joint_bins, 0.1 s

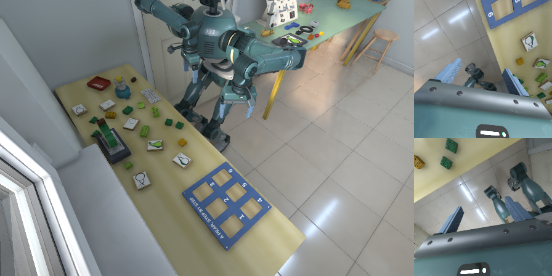R joints 123 -6 -97 86 -56 83 -68, 336 119 208, 0 0 -100, -41 -91 1, 94. L joints 139 66 -126 85 -72 101 -123, 441 449 233, 0 -1 -100, 67 -74 0, 94. Torso joints 251. Base. Camera 972 712 798, -51 -37 -78, -64 77 5

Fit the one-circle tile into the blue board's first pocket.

128 128 128 128 128 128 128 218 128 128 128 128 128 128 128 218 128 128 132 120
